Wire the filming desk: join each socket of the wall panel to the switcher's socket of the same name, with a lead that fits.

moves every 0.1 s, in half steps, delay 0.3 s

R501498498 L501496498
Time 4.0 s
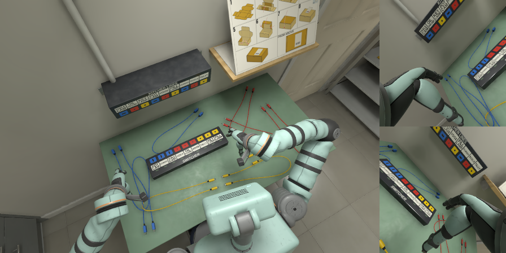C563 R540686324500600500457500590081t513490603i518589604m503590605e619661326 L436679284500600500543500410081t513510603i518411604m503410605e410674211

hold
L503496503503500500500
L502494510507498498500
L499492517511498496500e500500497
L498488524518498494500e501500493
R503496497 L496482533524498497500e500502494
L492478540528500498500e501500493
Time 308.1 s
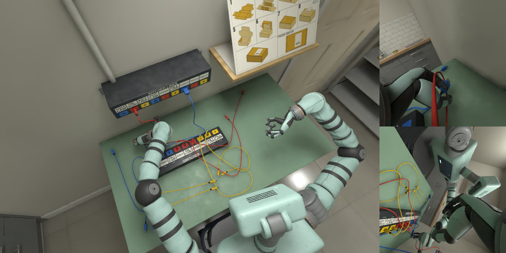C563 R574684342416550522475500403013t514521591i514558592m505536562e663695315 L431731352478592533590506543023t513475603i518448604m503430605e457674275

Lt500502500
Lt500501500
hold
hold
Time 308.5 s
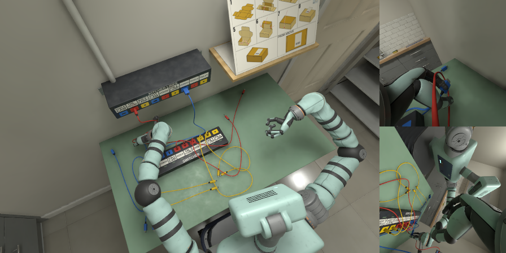C563 R574684342416550522475500403013t514521591i514558592m505536562e663695315 L430731351478592533590506543025t513477604i518448604m503431606e457674274

hold
hold
hold
Lt500501500
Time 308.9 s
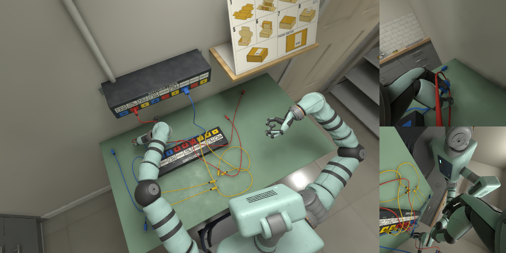C563 R574684342416550522475500403013t514521591i514558592m505536562e663695315 L430731351478592533590506543026t513478604i518448604m503431606e457674274

hold
L499498492
L497498485
L492498472
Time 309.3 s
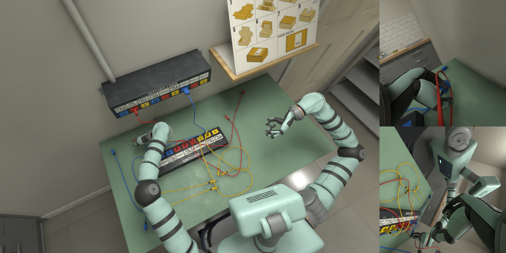C563 R574684342416550522475500403013t514521591i514557592m505536562e663695315 L430731351478592533590506543026t513478604i518448604m503431606e457674274

L487500463
L482502462
L479506466
L471510473
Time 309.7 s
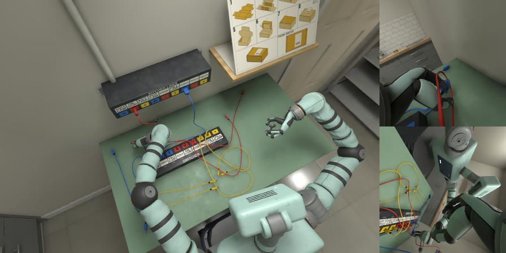C563 R574684342416550522475500403013t514521591i514557592m505536562e663695315 L429731346478592533590506543027t513479604i518448604m503431606e453672270

L466514479
L463516485
L466516490
L473518495
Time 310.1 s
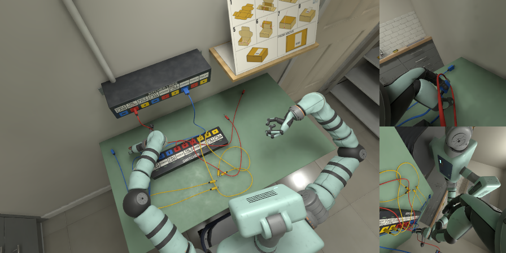C563 R574684342416550522475500403013t514521591i514557592m505536562e663695315 L423734341478592533590506543027t513479604i518448604m503431606e448672266

L480520502t500504500i500492501m501506499
L487518503t500509500i500482501m501503499
L490512502t500513500i500474501m501499499
L494506500i499470501m501499499
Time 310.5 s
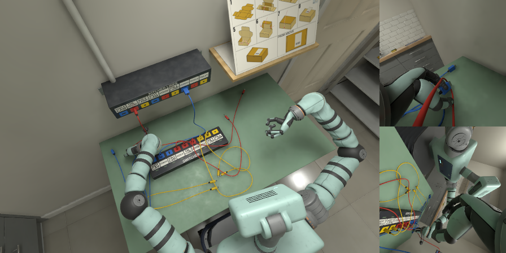C563 R574684342416550522475500403013t514521591i514558592m505536562e663695315 L417739340479592533590506543027t513479604i518449603m503431606e446675265

Lt500507500i499470500m501502499
Li498474498
Li497481497m503507499
Li499499500m502503500
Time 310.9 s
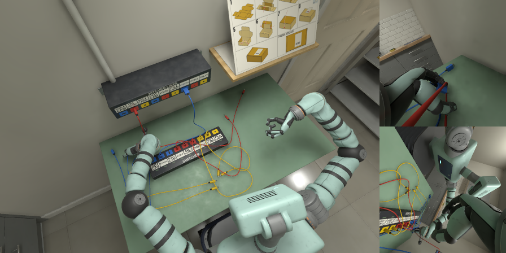C563 R574684342416550522475500403013t514521591i514558592m505536562e663695315 L416741341479592533590505543051t513491604i519431605m501424605e446677266

Li500512502m500500501
Li501514502
Li501511501
hold
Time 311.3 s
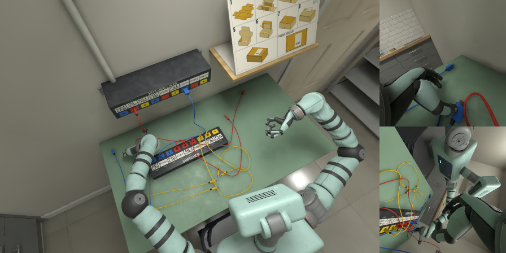C563 R574684342416550522475500403013t514521591i514558592m505536562e663695315 L416741341479592533590506543056t513493604i517418604m504430605e446677266

hold
hold
L494490492t500496500i500504500m500504499
L483480486t500490500i500510500m500510499
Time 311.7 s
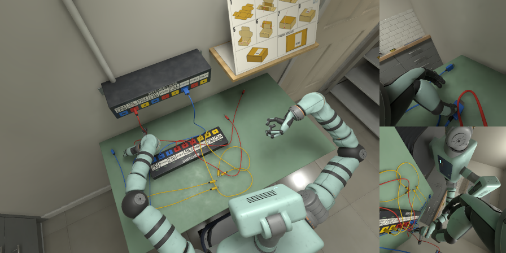C563 R574684342416550522475500403013t514521591i514557592m505536562e663695315 L416741341478592533590506543051t513493604i518429605m503429606e446677266

L470472477503498500500t500488500i500513500m500512499
L458466470507496501500t500489500m500510500
L449470468518492507500t501490498i499506499m500503499
L443480468529486512500t500501500i500501500m500501500
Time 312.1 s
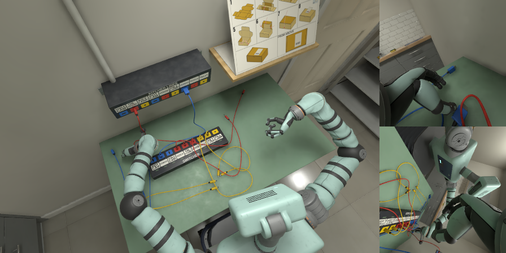C563 R574684342416550522475500403013t514521591i514557592m505536562e663695315 L412738338478592533590506544036t513485604i518437605m503437605e444675263

L443488468535484514500t500499500i500501500m500502500
L449496473534484513500t501488497i500509498m500505499
L464500483526488509500t500500501i500501501m500501501
L481502489515494504500t500493499i500504499m500502500
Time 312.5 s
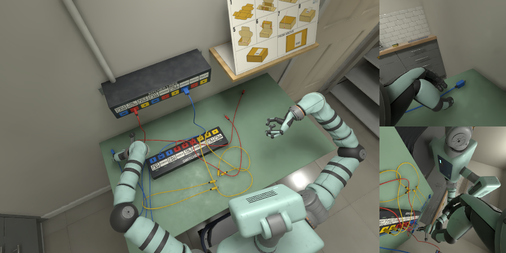C563 R574684342416550522475500403013t514521591i514558592m505536562e663695315 L400733332468582548585503552026t513480604i518442605m503441605e438674253

L492502494506498502500t499505502i500496501m500499501
hold
hold
hold
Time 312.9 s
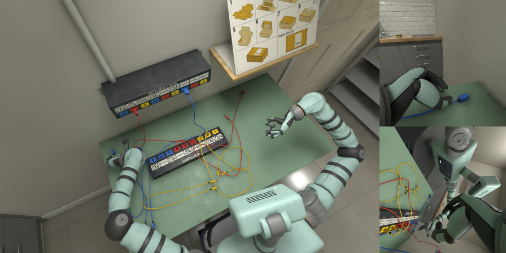C563 R574684342416550522475500403013t514521591i514557592m505536562e663695315 L394734330461573556582499557017t513474604i518446604m503444605e435676250

hold
Lt500501500
L501496498
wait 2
L496502505
L491510511
L482520521
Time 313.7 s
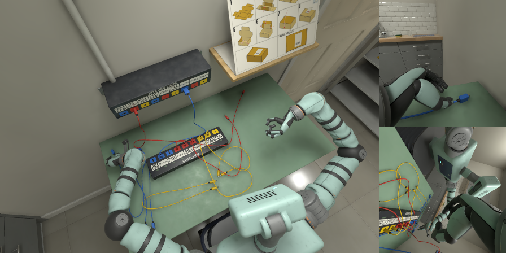C563 R574684342416550522475500403013t514521591i514558592m505536562e663695315 L394733330461573556582500557022t512478605i518443605m503443605e436676250

L474528531
L474532531499502502500
L478532526
L485526518
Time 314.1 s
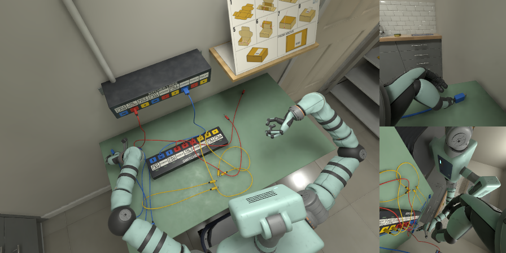C563 R574684342416550522475500403013t514521591i514558592m505536562e663695315 L390738335461573556582499558022t512478605i518443605m503443605e437681255

L492522509
L497514503
L498508499
hold
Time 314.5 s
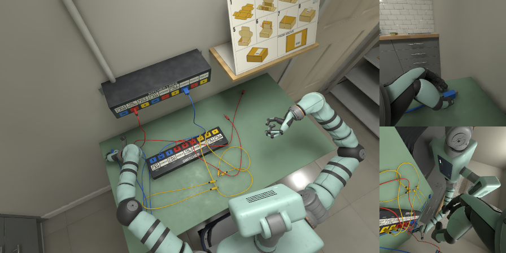C563 R574684342416550522475500403013t514521591i514558592m505536562e663695315 L386745340461574556582500557022t512478605i518443605m503443605e439688261

hold
Lm500499501
Lm500498501
Lt500496500i500502500m500501501
L500500500t500494500i500504501m500504501
Li500504500
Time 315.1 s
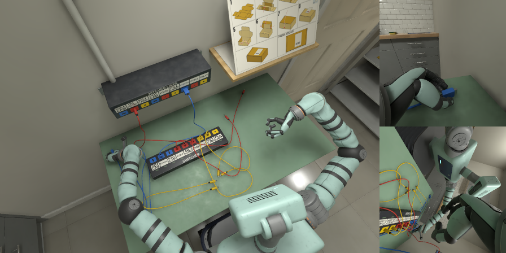C563 R574684342416550522475500403013t514521591i514558592m505536562e663695315 L386746340461573556582501557022t512478605i518443605m504444605e440689262

Lt500495500i500505500m499505500
Lt500495500i500507500m499505500
Lt500495500m499505500
Lt500499500i500501500m500505500
Lt501494498i500505498m500502499
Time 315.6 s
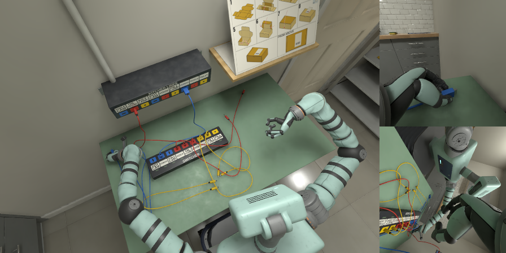C563 R574684342416550522475500403013t514521591i514558592m505536562e663695315 L386746340461573556582501557012t512472605i518448605m504448605e440689262

Lt502485495i499511496m500504498
L501502498t503476490i499516494m500506497
Lt503474489i499517493m500508497
hold
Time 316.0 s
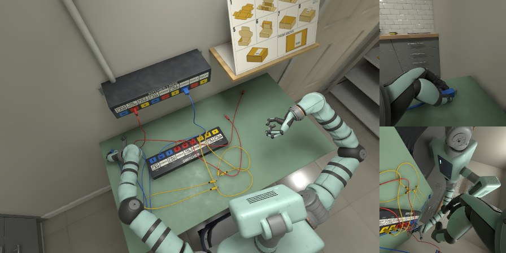C563 R574684342416550522475500403013t514521591i514557592m505536562e663695315 L386746340461573556582501557009t513472605i518451606m504450605e440689262

Li498517492
hold
Lm500509496
hold
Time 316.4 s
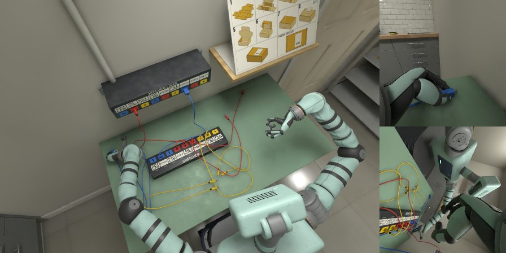C563 R574684342416550522475500403013t514521591i514558592m505536562e663695315 L386746341461573556582501557007t512470605i520452606m504450605e440689262

hold
L500492500
L500480500
L501458498504500498500t504478490i498514494m501507497
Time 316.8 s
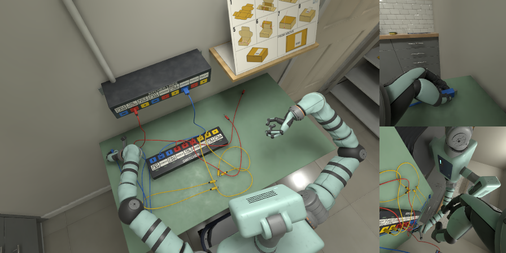C563 R574684342416550522475500403013t514521591i514558592m505536562e663695315 L386746341461573556582501557007t512470605i519452605m503450605e440689262

L504440495507498495500t504482493i498512496m501505498
L512424492513494487500
L520416488524490478500i499512495
L533416483537482466500t503481492i499514494m500506497
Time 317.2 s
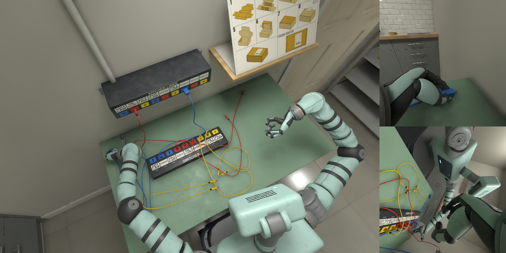C563 R574684342416550522475500403013t514521591i514558592m505536562e663695315 L386740341462573557582499557007t512470605i518452606m504450605e439685260

L545420480544478456500t503479491i499515493m500507497
L555426478544474451500t503476490i499517493m500508497
L563432475542470449500t503475489i500518492
L569442474540468450500
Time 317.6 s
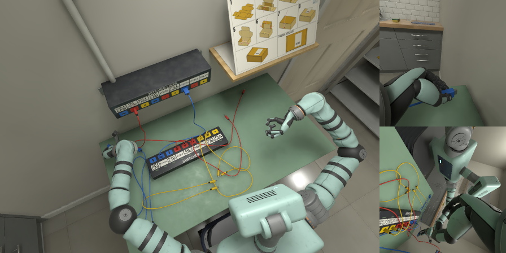C563 R574684342416550522475500403013t514521591i514558592m505536562e663695315 L392722339469566569572469562007t513470605i517451606m504450605e436675249

L573452472538466448500m500506497
L576460472535464446500
L578466472532464446500
L580472473529464446500
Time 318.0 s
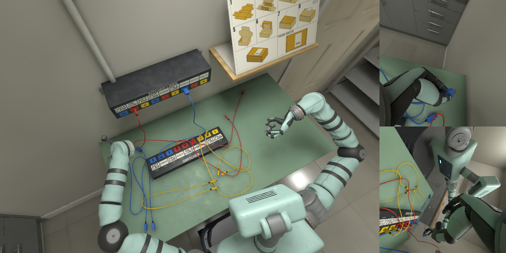C563 R574684342416550522475500403013t514521591i514558592m505536562e663695315 L407708335473551582539428558006t513470604i515451606m504451605e432671238

R498498496 L580480473525464445500
R488502493 L577488476522464448500
R475506487 L575494479520464449500
R453514479 L571498481517466449500
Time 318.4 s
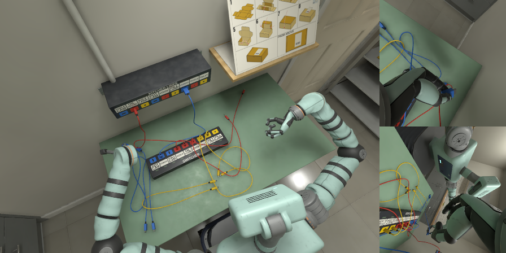C563 R574684342416550522475500403013t514521591i514558592m505536562e663695316 L424701329468542585491409541006t513470604i515451606m503451605e430672230

R431522471 L567502483516468450500t502476489
R415526465 L563506485514468452500
R403530460 L561510486511470452500
R398532459 L559512489511470452500e498506493
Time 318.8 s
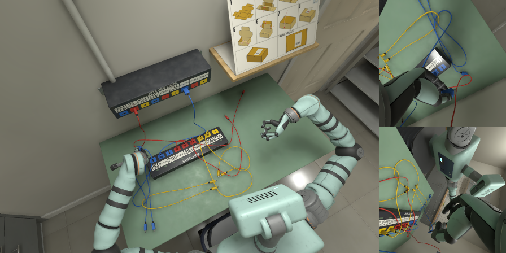C563 R565687338416550522475500403013t514521591i514558592m505536562e659697320 L440700325461542582449416519006t513470604i515451606m503451605e429674226

R400530458 L557516491509470452500e496508492
R398530456 L553520493509472452500
R400532458 L548524496509474452500
R400530458 L543528499507474451500
